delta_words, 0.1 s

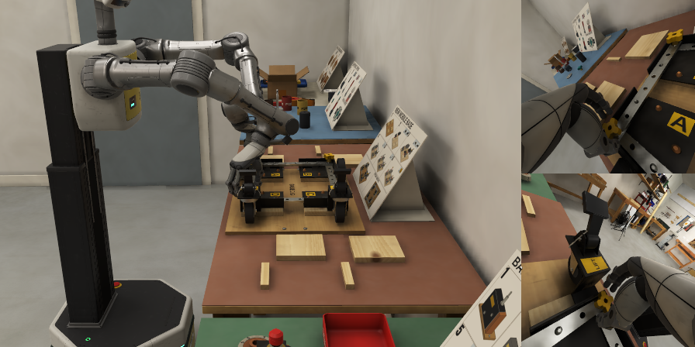R -54 610 1609, 0 100 0, -84 0 -54, 50, tips 13 18 134, 26 84 135, 7 84 135, -11 43 71. L -39 610 1973, 0 100 0, -43 0 -90, 49, tips 13 -18 134, 25 -83 135, 7 -84 135, -11 -43 71. Base. Camera 1508, -1 33 95, 100 2 0

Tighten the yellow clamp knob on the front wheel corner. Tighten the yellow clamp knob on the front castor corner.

R right 0 close 9t501505500i500495500m500495500r500500499 L right 0 close 8t501495500i500504500m500505500r500500500
